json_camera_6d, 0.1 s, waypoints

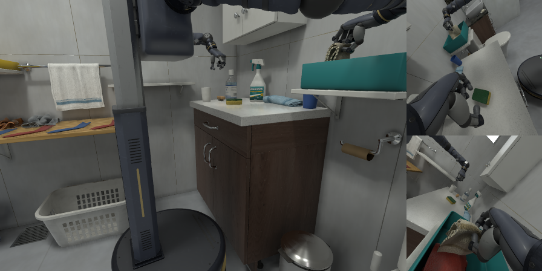R 486 -296 713, -10 75 65, -27 -65 70, 0, tips 17 37 105, 18 58 108, 6 45 62, -10 43 56, -22 42 51. L 86 -396 1222, 4 97 26, -62 -18 76, 24, tips 17 -20 106, 16 -75 108, 6 -43 74, -10 -40 66, -22 -39 59. Base. Camera 1000, -3 -97 -26
{"right": {"position": [0.486, -0.296, 0.713], "rotation": [-0.956, 0.106, -0.274, -0.274, -0.654, 0.705], "gripper": 0.000, "thumb": [0.017, 0.037, 0.105], "index": [0.018, 0.058, 0.108], "middle": [0.006, 0.045, 0.062], "ring": [-0.010, 0.043, 0.056], "little": [-0.022, 0.042, 0.051]}, "left": {"position": [0.086, -0.396, 1.222], "rotation": [-0.780, 0.189, -0.596, -0.625, -0.181, 0.760], "gripper": 0.024, "thumb": [0.017, -0.020, 0.106], "index": [0.016, -0.075, 0.108], "middle": [0.006, -0.043, 0.074], "ring": [-0.010, -0.040, 0.066], "little": [-0.022, -0.039, 0.059]}, "base": [0.000, 0.000, 0.000]}

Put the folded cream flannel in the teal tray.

{"right": {"position": [0.491, -0.282, 0.702], "rotation": [-0.956, 0.107, -0.274, -0.275, -0.651, 0.707], "gripper": 0.000, "thumb": [0.019, 0.046, 0.101], "index": [0.020, 0.048, 0.102], "middle": [0.006, 0.045, 0.062], "ring": [-0.011, 0.043, 0.056], "little": [-0.021, 0.041, 0.051]}, "left": {"position": [0.087, -0.395, 1.222], "rotation": [-0.780, 0.189, -0.596, -0.625, -0.181, 0.760], "gripper": 0.025, "thumb": [0.017, -0.020, 0.107], "index": [0.016, -0.075, 0.108], "middle": [0.006, -0.043, 0.075], "ring": [-0.010, -0.040, 0.066], "little": [-0.021, -0.039, 0.059]}, "base": [0.000, 0.000, -0.001]}
